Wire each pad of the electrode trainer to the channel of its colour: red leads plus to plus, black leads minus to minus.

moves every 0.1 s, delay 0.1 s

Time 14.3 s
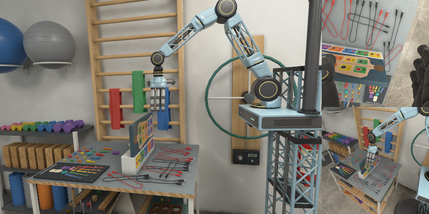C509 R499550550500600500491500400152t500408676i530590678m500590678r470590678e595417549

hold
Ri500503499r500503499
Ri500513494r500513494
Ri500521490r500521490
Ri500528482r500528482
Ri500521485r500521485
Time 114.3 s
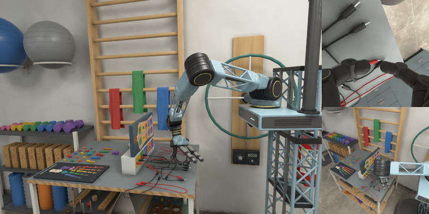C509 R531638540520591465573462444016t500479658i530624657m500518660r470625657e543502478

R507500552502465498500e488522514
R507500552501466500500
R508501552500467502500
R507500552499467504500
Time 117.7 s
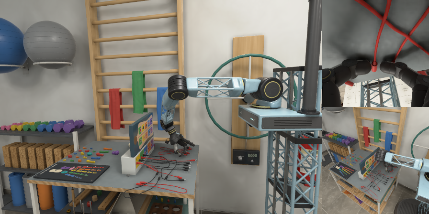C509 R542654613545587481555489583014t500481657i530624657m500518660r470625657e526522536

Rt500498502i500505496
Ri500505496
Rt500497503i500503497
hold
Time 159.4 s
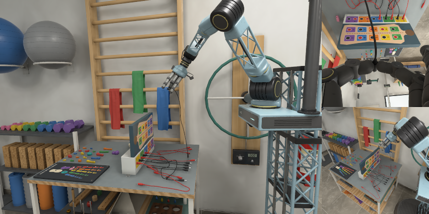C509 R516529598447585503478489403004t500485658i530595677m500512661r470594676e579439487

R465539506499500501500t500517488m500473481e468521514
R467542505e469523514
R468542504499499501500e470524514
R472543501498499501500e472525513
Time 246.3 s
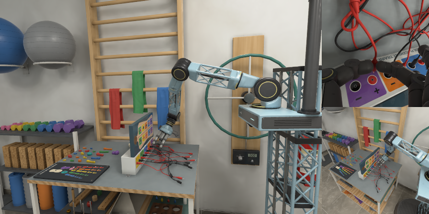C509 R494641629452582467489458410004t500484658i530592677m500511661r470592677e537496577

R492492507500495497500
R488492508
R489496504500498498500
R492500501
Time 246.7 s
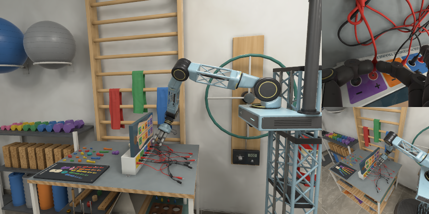C509 R491638631456583465492458410004t500484658i530594676m500511661r470594677e537496577

R494501500
R497501500
R498500500
hold
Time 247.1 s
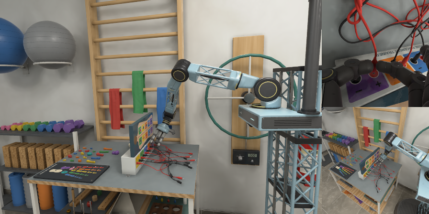C509 R489639631457583465492458410004t500484658i530594676m500511661r470594677e537497577

hold
hold
R498501500
R496501500500500501500
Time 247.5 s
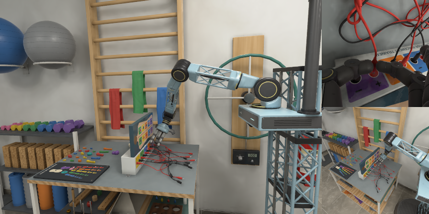C509 R488639631457583465492458410004t500484658i530594676m500511661r470594677e537498577

R495501500
R495500500
hold
Rt500510493m500485491
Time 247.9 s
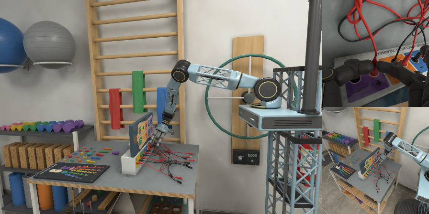C509 R487639631456583465493458410004t500484658i530594676m500511661r470594677e536498577

Rt500512492m500482489
Rt500513491m500480487
Rt500515490m500477485
Rt500517488m500474482
R498499500500499500500t500518487m500472480
R498499499500498501500
R498499498500497501500
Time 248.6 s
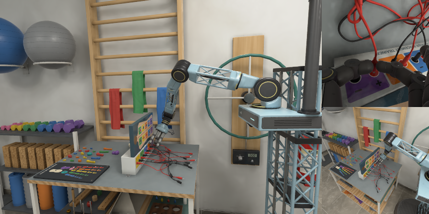C509 R487639631456583465494458409004t500484658i530594676m500511661r470594677e536498578

R498498497500497501500
R497498497500497501500
R496498497
R495500498500499501500
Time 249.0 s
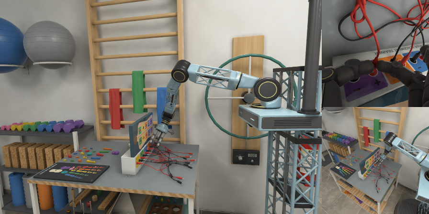C509 R486639631457582463497458409003t500486656i530594676m500512663r470594677e537499578

R494500499t500515492m500470477
R495501500t500512495m500475481
R496500501
R498500500t500513494m500475481
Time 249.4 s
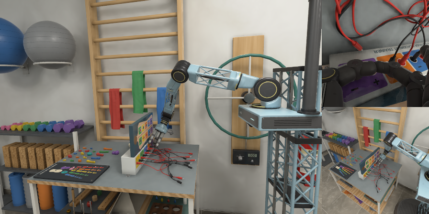C509 R484639630456582463498458409000t500490654i530594676m500507660r470594677e536499578

hold
Rm500474480
R502499500500500500500i500501499m500475481r500501499
R508497498t500504497i500511495m500486488r500506497
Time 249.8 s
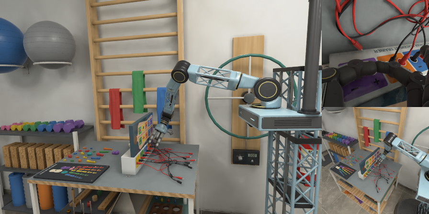C509 R484639630456582463498458409000t500491655i530594676m500507660r470595676e536499578

R518492496t500493502i500517491m500503497r500519489
R531486493502500500500t500486504i500522487m500514500r500523486
R542481491504500500500t500486504i500519486r500521487
R548477489508500499500t500490503i500515488r500515488
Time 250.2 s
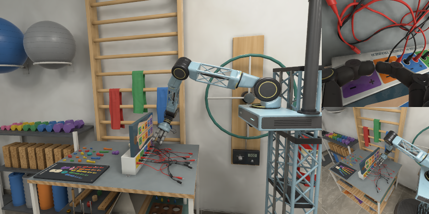C509 R495634628456583465499461408012t500481657i530615664m500516660r470616664e538491575

R550475490511500499500t500496501r500509493
R550473489513500499500t500499500m500501500
R549474489514500498500e509462466
R544476490513500498500e509467466
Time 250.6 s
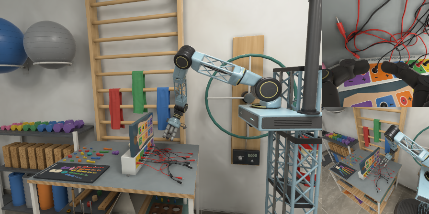C509 R513625624456587478498474403020t500477658i530624657m500521660r470625656e541478568

R536480492511499498500t500501500i500501500
R526487495508500499500m500499500
R516492497505500499500
R507497499
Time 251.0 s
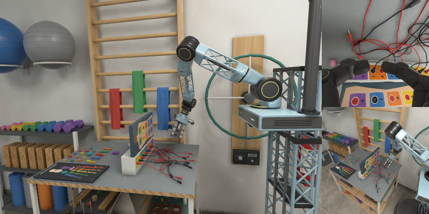C509 R526618622457590490498488401019t500478658i530626656m500520660r470625657e544466557

hold
hold
R500500500
hold
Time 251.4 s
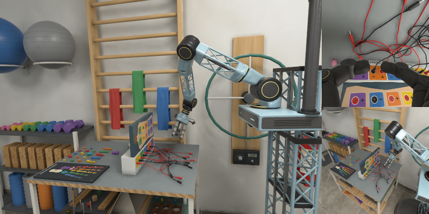C509 R527617622458590491498489401018t500478658i530625657m500520660r470625657e545465556

hold
R497506506500503500500t500502500m500498500
R493514513500506500500i500499501m500496498r500499501
R487527525500511499500t500501500i500499500m500499500r500499500
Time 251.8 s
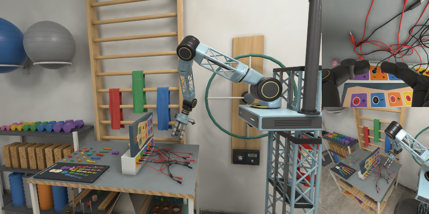C509 R526620624457590493494489401016t500479658i530625657m500518660r470625657e544468557

R481536533500515499500t500501500m500497499
R480541534500516499500i500501499m500501501r500501499
R482539529500514500500i500505496r500505496
R488530519501509500500i500505496r500505496e489530508
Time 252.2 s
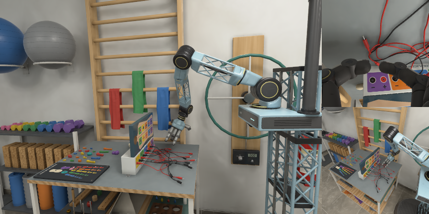C509 R518635637458591500474489404014t500480658i530622660m500517660r470622660e538482564

R493520511501505500500
R497509504
hold
hold
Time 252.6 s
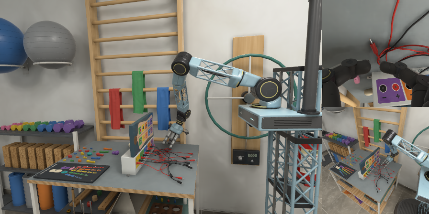C509 R517640640459591503470489405015t500480658i530623658m500518660r470624658e536487566

hold
hold
hold
R501499498500496500500t500498500m500502500
R502498495500489500500
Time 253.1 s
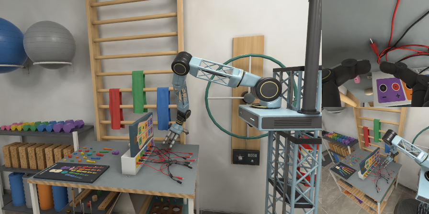C509 R517640640458591503470490405015t500480658i530623658m500518660r470623658e536487566

R504496491500479499500
R506495487500471499500
R507496484500466499500
R508497483500463499500
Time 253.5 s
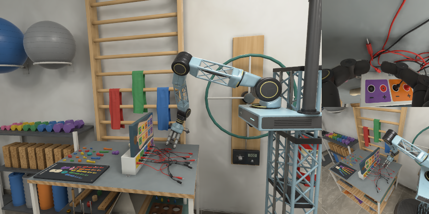C509 R518639635460591490501490401019t500478658i530623658m500520660r470623658e537488567

R507498483500462499500
R507498484500462499500e496510498
R508499485500463499500
R508498485500463498500
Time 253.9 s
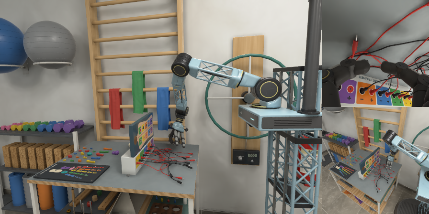C509 R522638628471592473551491415019t500478658i530623658m500520660r470623658e536491567

R508498488500463499500
R509498492500463499500
R510499498500463499500
R510498502501463499500
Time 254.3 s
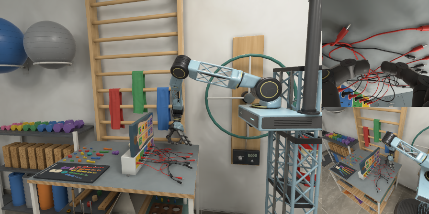C509 R526637624490592463587490451019t500478658i530623658m500520660r470623658e534494566

R511498503501463499500
R511498503501462499500
R511498504501462500500
R511498504501463500500
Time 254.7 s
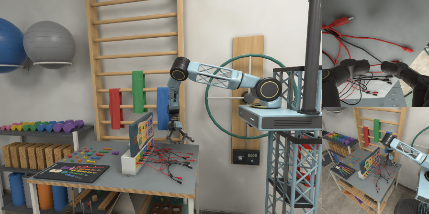C509 R531636625510593464599490502019t500478658i530623658m500520660r470623658e533496563

R511498504501463500500e496503483
R511498503502463500500
R510498503502463500500
R509497504501463500500
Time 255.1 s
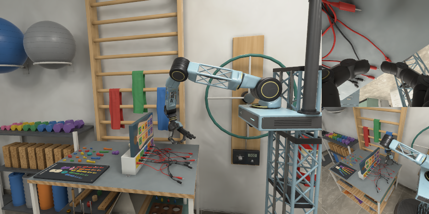C509 R535636627524593473588490546019t500478658i530623658m500520660r470623658e532496558

R506498505501463500500
R503498505501463500500
R497498506501463500500
R490498508501463501500
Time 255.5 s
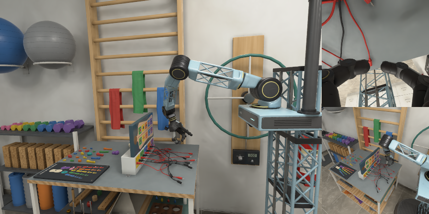C509 R538635629534594492548490587019t500478658i530623658m500520660r470623658e532492550

R480499510501463501500
R473499511501463501500
R468502512501463501500
R466507512501465501500
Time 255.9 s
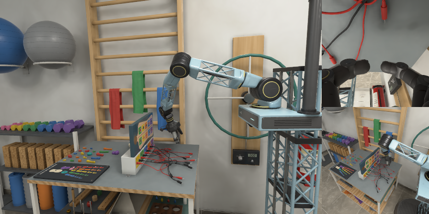C509 R531634633533594508504490599019t500478658i530623658m500520660r470623658e532490547

R467512512501468501500
R470513510500473501500
R478511508500481501500
R486508505500488501500
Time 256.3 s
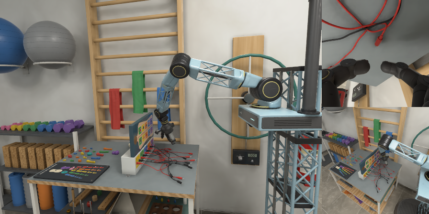C509 R516639639525594522457490590019t500478658i530623658m500520660r470623658e532492549

R494505502
R498502500500498501500
hold
hold
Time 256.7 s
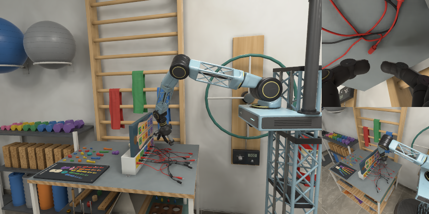C509 R514641640522595524450490586019t500478658i530623658m500520660r470623658e532492549

hold
R501504500
R501509500500499500500
R502516500
